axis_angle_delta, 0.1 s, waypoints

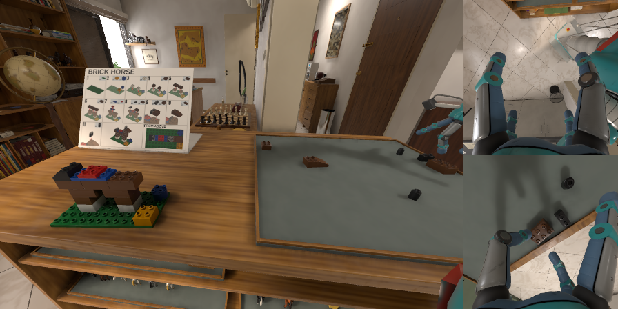R 134 -766 901, 2 0 -100, -57 -82 -1, 43, tips 0 -28 123, 96 0 108, 0 28 123, -96 0 108. L 305 326 1308, 0 0 -100, 0 -100 0, 126, tips 0 73 123, 73 0 123, 0 -73 123, -73 0 123. Base. Head -35 28. Camera 151 -53 1094, 72 -51 -46, -58 -82 0

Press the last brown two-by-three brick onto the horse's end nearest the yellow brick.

right position: 0.0 0.1 -0.1; rotation: -0.09 0.09 0.99 0.8; gripper: 4.3; index: 0.0 0.0 0.0; middle: 0.0 0.1 0.0; ring: 0.0 0.0 0.1
left position: 0.0 0.0 0.0; rotation: 0.65 -0.74 0.14 0.3
head: 0.9 0.1
